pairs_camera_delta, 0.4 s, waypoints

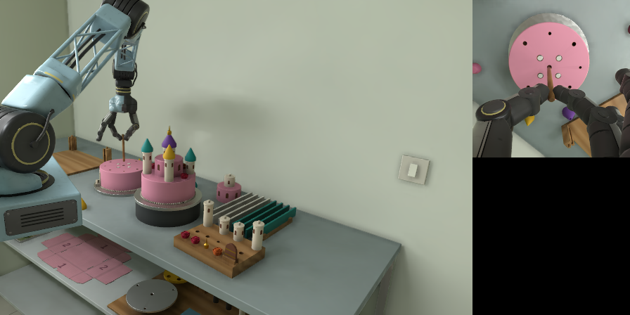R -483 -93 1651, -9 95 29, -96 -2 -26, 2, tips 0 -14 175, 30 95 176, 0 11 178, -30 94 176. Base. Camera 658, 6 -95 -29

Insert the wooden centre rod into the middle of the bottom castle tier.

position x=+0 y=+7 z=+5 rotation rx=+1.0 ry=+0.0 rz=+0.3 grip=-2 thumb thumb_x=+0 thumb_y=+21 thumb_z=-10 index index_x=+0 index_y=+1 index_z=+0 middle middle_x=+0 middle_y=-31 middle_z=-18 ring ring_x=+0 ring_y=+0 ring_z=+0
